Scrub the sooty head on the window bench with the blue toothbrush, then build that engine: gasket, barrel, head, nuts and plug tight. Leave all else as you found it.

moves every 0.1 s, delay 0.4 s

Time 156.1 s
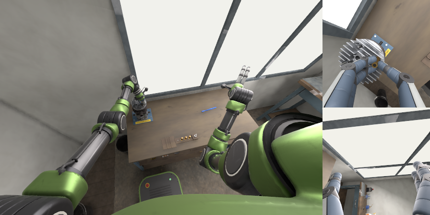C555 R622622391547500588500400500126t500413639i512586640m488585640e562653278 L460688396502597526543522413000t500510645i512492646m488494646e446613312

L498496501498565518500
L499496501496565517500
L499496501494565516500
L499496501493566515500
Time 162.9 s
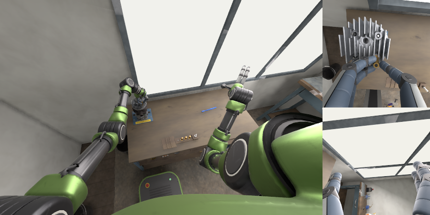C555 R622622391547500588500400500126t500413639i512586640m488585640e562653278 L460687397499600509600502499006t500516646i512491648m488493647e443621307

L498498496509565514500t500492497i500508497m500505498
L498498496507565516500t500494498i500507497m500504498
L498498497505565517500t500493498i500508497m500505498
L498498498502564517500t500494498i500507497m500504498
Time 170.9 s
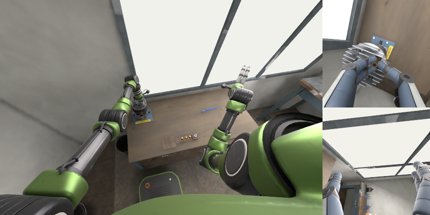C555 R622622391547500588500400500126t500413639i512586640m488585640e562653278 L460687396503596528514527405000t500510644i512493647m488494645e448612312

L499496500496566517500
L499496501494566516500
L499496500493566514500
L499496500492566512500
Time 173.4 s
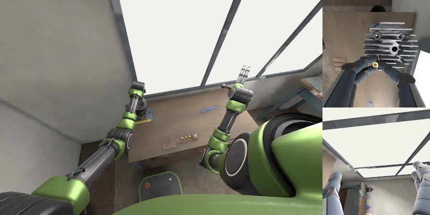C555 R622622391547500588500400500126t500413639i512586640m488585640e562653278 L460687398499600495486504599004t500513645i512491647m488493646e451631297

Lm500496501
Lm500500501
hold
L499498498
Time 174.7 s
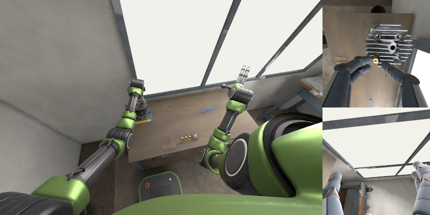C555 R622622391547500588500400500126t500413639i512586640m488585640e562653278 L460679398499600495486504599022t500520645i512481646m488481647e451630297

L499499498
hold
B500499499
B500493493
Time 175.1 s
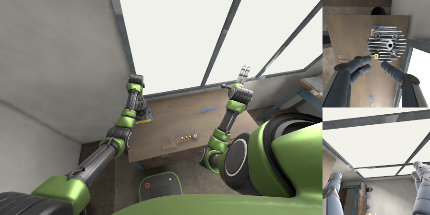C555 R622622391547500588500400500126t500413639i512586640m488585640e562653279 L460673398499600495486505599022t500520645i512481646m488481647e451630298

B499481481
B498468468
B497458458
B497451451
B497449449
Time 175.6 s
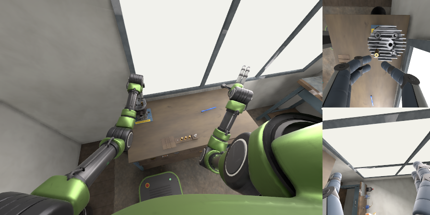C555 R622621391547500588499400500126t500413639i512586640m488585640e566653278 L461673398500600495486505599022t500520645i512481646m488481647e455630299

B497452451
B497459458
B497469467
B498481480
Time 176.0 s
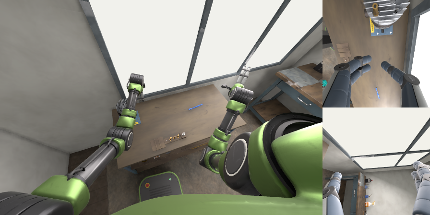C555 R623622391547500588500400500126t500413639i512586640m488585640e566653277 L461673398500600495486505599022t500520645i512481646m488481647e456630299

hold
hold
hold
hold
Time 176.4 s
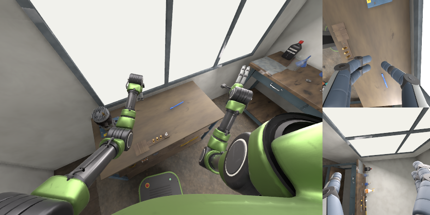C555 R620622391546500589500400500126t500413639i512586640m488585640e558653278 L458672397499600495486505599022t500520645i512481646m488481647e447630297

hold
hold
hold
hold
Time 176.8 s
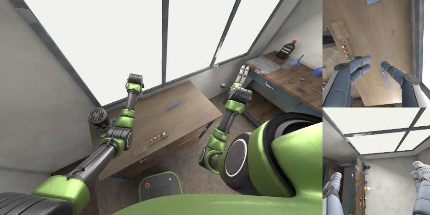C555 R621621392547500589499400500126t500413639i512586640m488585640e563653279 L460673398500600495486505599022t500520645i512481646m488481647e452630298

hold
hold
hold
hold
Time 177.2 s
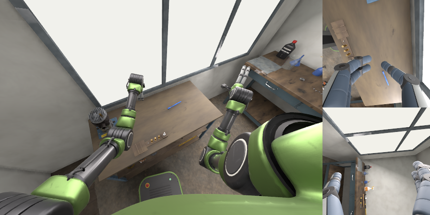C555 R622622391547500588500400500126t500413639i512586640m488585640e561653278 L460672398499600495486505599022t500520645i512481646m488481647e450630298

L504509489499495500500
L507520479498490501500
L510534466497484502500
L512541459498481502500
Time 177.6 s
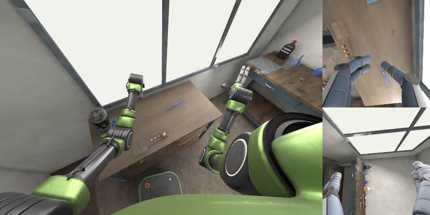C555 R622622391547500588500400500126t500413639i512586640m488585640e562653278 L460673398500600495486505599022t500520645i512481646m488481647e451630298

L514547453498479502500
L514549451498478502500
L515549451499478502500
L515549451500478502500
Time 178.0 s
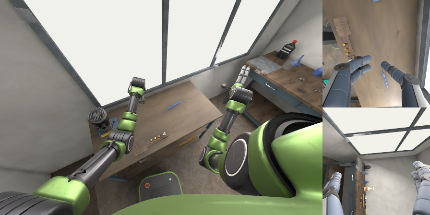C555 R622622391547500588500400500126t500413639i512586640m488585640e562653278 L462681390499600493473507596022t500520645i512481646m488481647e453635291

L514548450501478502500
L514547450502478502500
L514547449503478501500
L513547449503478501500
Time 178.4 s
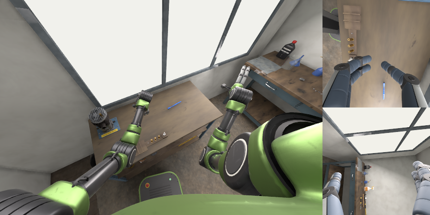C555 R622622391547500588500400500126t500413639i512586640m488585640e562653279 L468700372499600491446507584022t500520645i512481646m488481647e455643279

L513546448504479501500
L512545450505480501500
L511539455505482500500
L508531464504486499500
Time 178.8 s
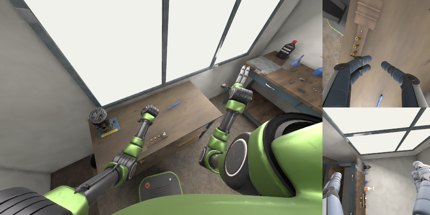C555 R622622392547500588500400500126t500413639i512586640m488585640e562653279 L473715357499600493427504569022t500520645i512481646m488481647e455649266

L505519478502491499500
L502509489501496500500
hold
hold
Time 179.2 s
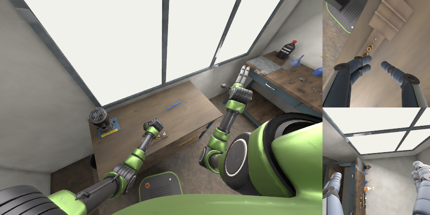C555 R622622392547500588500400500126t500413639i512586640m488585640e562653279 L477730340499600499413500550022t500520645i512481646m488481647e454652257

hold
L499503499
L499508499500500499500
L499513499
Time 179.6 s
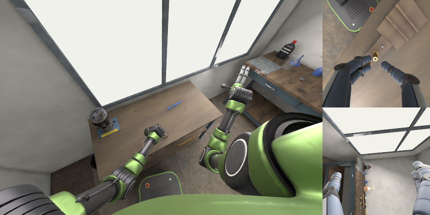C555 R622622392547500588500400500126t500413639i512586640m488585640e562653279 L478734336499600500411499545022t500520645i512481646m488481647e454653256

L499515499
L499514499
L499513499
L499510499
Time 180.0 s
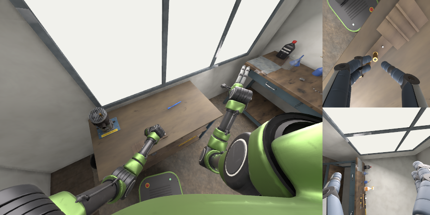C555 R622622392547500588500400500126t500413639i512586640m488585640e562653279 L478736336500600500411500545022t500520645i512481646m488481647e454652256

L499508499
hold
hold
hold
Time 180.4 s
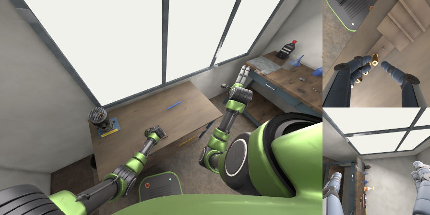C555 R622622392547500588500400500126t500413639i512586640m488585640e562653279 L478741336500600500411500545022t500520645i512481646m488481647e455652258

hold
Lt500496500i500505500m500505500
hold
Lt500496500i500505500m500505500
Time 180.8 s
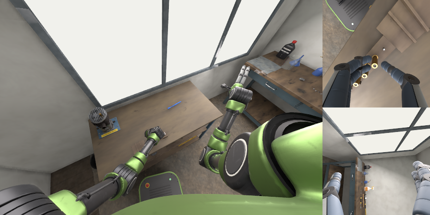C555 R622622392547500588500400500126t500413639i512586640m488585640e562653279 L478743336500600500411500545022t500520645i512481646m488481647e456652259

Lt500496500i500505500m500505500
Lt500496500i500505500m500505500
Lt500496500i500505500m500505500
Lt500496500i500505500m500505500
Lt500499499i500501499m500501499
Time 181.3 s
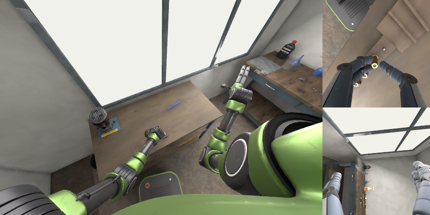C555 R622622392547500588500400500126t500413639i512586640m488585640e562653279 L478743336500600500411500545011t500515645i512487647m488486647e456652259

Lt500496498i500503498m500503498
Lt500494497i500505497m500504497
Li500504498m500504498
Lt500497499i500503499m500502499
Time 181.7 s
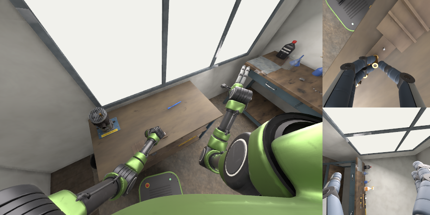C555 R622622392547500588500400500126t500413639i512586640m488585640e562653279 L478742337500600500411500545005t500512646i512490647m488490647e456652259

Lm500501500
hold
Lt500498499
hold
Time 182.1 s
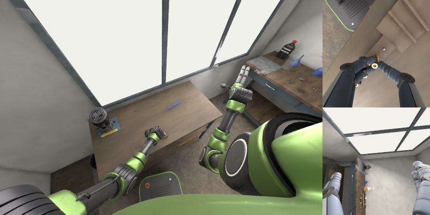C555 R622622392547500588500400500126t500413639i512586640m488585640e562653279 L478743336500600500411500545003t500511644i512491646m488491645e456652259

L499498499
L499495499
L499490499
L500485499
L500482499
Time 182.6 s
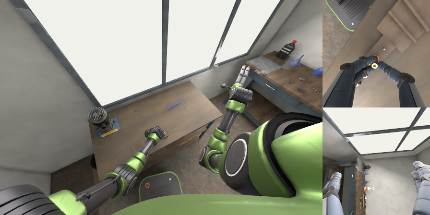C555 R622622392547500588500400500126t500413639i512586640m488585640e562653279 L478743336500600500411500545003t500511644i512491646m488491646e456652259

L499482498
L499486498
L499491499
hold
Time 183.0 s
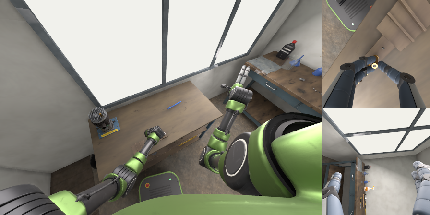C555 R622622392547500588500400500126t500413639i512586640m488585640e562653279 L478738337500600500411500545003t500511644i512491646m488491646e455652257

hold
hold
hold
hold
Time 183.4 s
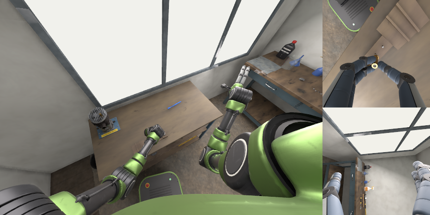C555 R622622392547500588500400500126t500413639i512586640m488585640e562653279 L478735336500600500411500545003t500511644i512491646m488491646e454653256

hold
L499500499
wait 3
L495498503500492500500
L490496507501484499500
L483493513501474498500
L479492515502468498500
L476490518502464498500
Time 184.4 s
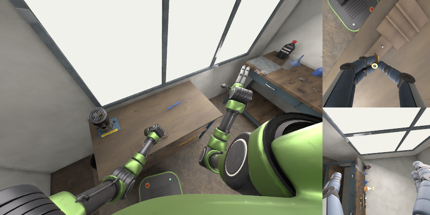C555 R622622392547500588500400500126t500413639i512586640m488585640e562653279 L477735337500600500410500543003t500511644i512491646m488491646e454652256

L475490518502462499500
L475489518502461499500
L475489518502461499500
L474489518502462499500
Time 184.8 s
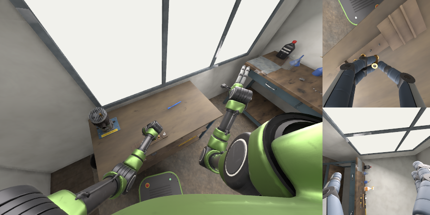C555 R622622392547500588500400500126t500413639i512586640m488585640e562653279 L472733341502600502401502515003t500511644i512491646m488491646e455650263

L474488518503462498500
L474487518503462498500
L474487518503462498500
L473487518503462498500
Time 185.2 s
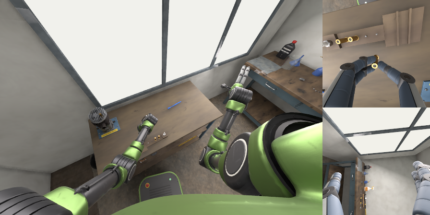C555 R622622392547500588500400500126t500413639i512586640m488585640e562653279 L463729348502600506405504468003t500511644i512491646m488491646e454646273

L473487518503462498500
L474485518503462498500
L474484517503462498500
L474484517503462498500
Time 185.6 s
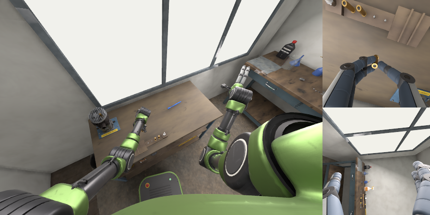C555 R622622392547500588500400500126t500413639i512586640m488585640e562653279 L453725356500599511434508425003t500511644i512491646m488491646e450642282

L473483516504461498500
L473482516504461498500
L473481515503462498500
L473479515502462498500
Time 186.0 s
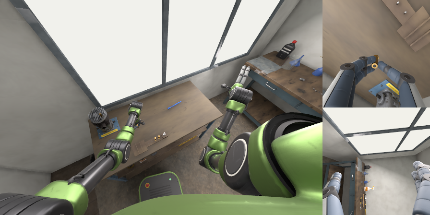C555 R622622391547500588500400500126t500413639i512586640m488585640e562653279 L446720362498599513470512405003t500511644i512491646m488491646e445638289

L473478513502462497500
L472476512502462497500
L472474511501462497500
L472472511501461497500
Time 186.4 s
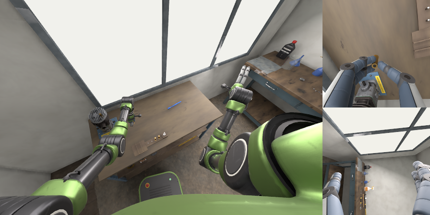C555 R622622391547500588500400500126t500413639i512586640m488585640e562653279 L435713369492599515522516404003t500511644i512491646m488491646e439634293

L471471510501461497500
L471471508500461497500
L471470508500462497500
L471470507500462497500
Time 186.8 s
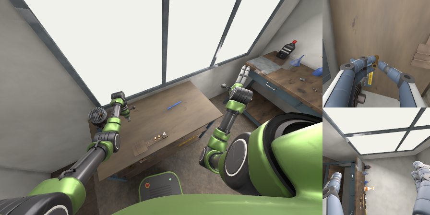C555 R622622391547500588500400500126t500413639i512586640m488585640e562653279 L426705374489599512564516425003t500511644i512491646m488491646e433632295

L470470506500462497500
L469470505501462497500
L469470505501462498500
L469472504501461498500
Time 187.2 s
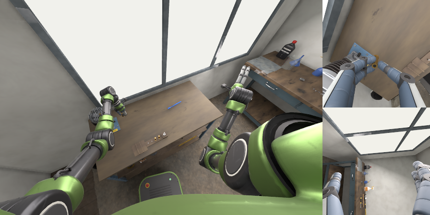C555 R622622391547500588500400500126t500413639i512586640m488585640e562653278 L417696377488599508589514457003t500511644i512491646m488491646e427631296

L469474503500461498500
L468476502501461497500
L468477501501462498500
L467481500501462498500
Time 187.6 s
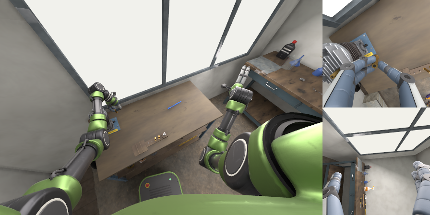C555 R622622391547500588500400500126t500413639i512586640m488585640e562653278 L405684379489599502599511508003t500511644i512491646m488491646e421630294

L467484499501462498500
L465488498501461499500
L465492497501461499500
L465496496501462499500
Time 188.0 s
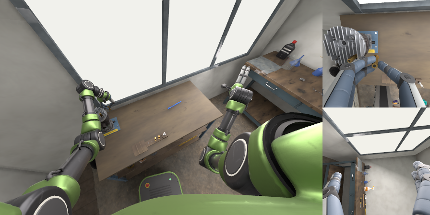C555 R622622391547500588500400500126t500413639i512586640m488585640e562653278 L395677380492600499588508547003t500511644i512491646m488491646e417630293

L465500494502462499500
L465503494502462499500
L464506493502462500500
L465508493502462500500
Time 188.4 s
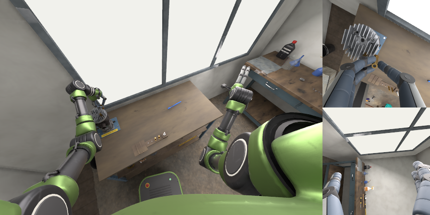C555 R622622391547500588500400500126t500413639i512586640m488585640e562653279 L383674380495600496557506582003t500511644i512491646m488491646e413631290

L466510492503463500500
L471510492503467499500t500497499i500504498
L477508493503474499500i500505498m500502499
L486505496502484500500i500504498
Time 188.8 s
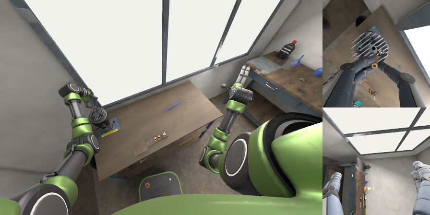C555 R622622391547500588500400500126t500413639i512586640m488585640e562653279 L369676378499600497508504600003t500511644i512491646m488491646e411632288

Lt500498500i500503499m500501500
hold
hold
hold
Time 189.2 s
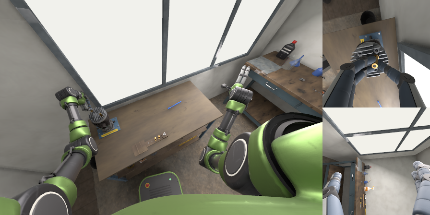C555 R622622391547500588500400500126t500413639i512586640m488585640e562653279 L361679376501600499476501597003t500511644i512491646m488491646e410633286

hold
hold
L500499498
L501498498
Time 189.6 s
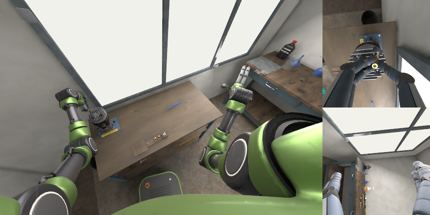C555 R622622391547500588500400500126t500413639i512586640m488585640e562653279 L360679376500600500472500596003t500511645i512491646m488491646e410633286

hold
L501499498500499500500
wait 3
L501502499
L501505500
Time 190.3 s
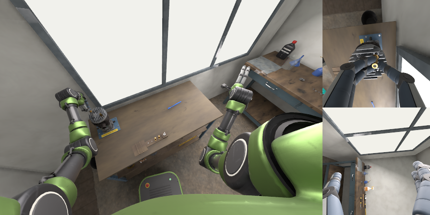C555 R622622391547500588500400500126t500413639i512586640m488585640e562653279 L360679376500600500472500596003t500511645i512491646m488491646e410633286

L501509500
L501511500500501500500
L501511499
L501511499
L500509499
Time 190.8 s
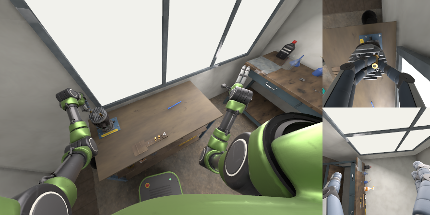C555 R622622391547500588500400500126t500413639i512586640m488585640e562653279 L360680376500600500472500596003t500511645i512491646m488491646e410633286

L500507499
hold
L500501498
hold
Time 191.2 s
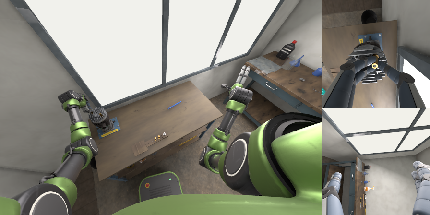C555 R622622391547500588500400500126t500413639i512586640m488585640e562653279 L360685377500600500473500596003t500511645i512491646m488491646e410633286

hold
hold
Li500501500
Lt500499500i500501500m500501500
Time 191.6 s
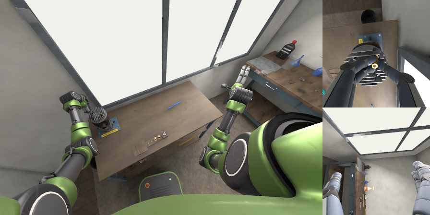C555 R622622391547500588500400500126t500413639i512586640m488585640e562653279 L360686377500600500473500596003t500511645i512491646m488491646e410633286

Lt500502500i500499500m500498500
Lt500503500i500497500m500497500
Lt500504500i500496500m500495500
Lt500505500i500494500m500494500
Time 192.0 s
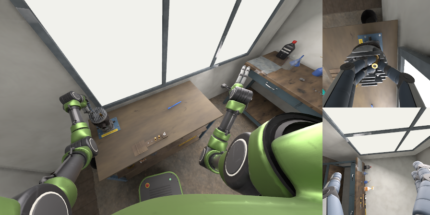C555 R622622391547500588500400500126t500413639i512586640m488585640e562653279 L360686377500600500473500596004t500511645i512491646m488490646e410633286

Li500495500
Li500496500
hold
L500500499
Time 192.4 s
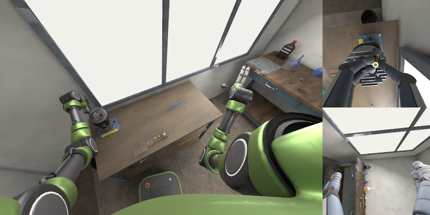C555 R622622391547500588500400500126t500413639i512586640m488585640e562653279 L360686376500600500473500596012t500516645i512487646m488486646e410633286

hold
L500501499
L499501499
L499502499
hold
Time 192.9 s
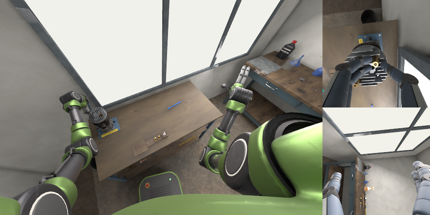C555 R622622391547500588500400500126t500413639i512586640m488585640e562653279 L360686377500600500473500596018t500518645i512483646m488483646e410633286

hold
L500500499
hold
hold
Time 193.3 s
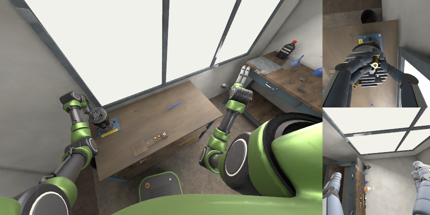C555 R622622391547500588500400500126t500413639i512586640m488585640e562653279 L360687377500600500473500596018t500518645i512483646m488483646e410633286

hold
L500499499500503500500t500496500i500504500m500505500
L500499499500506500500
L500499499500508500500t500496500i500504500m500505500
L501499499501512500500t500496500i500504500m500505500
L501499498501528501500t500496500i500504500m500505500
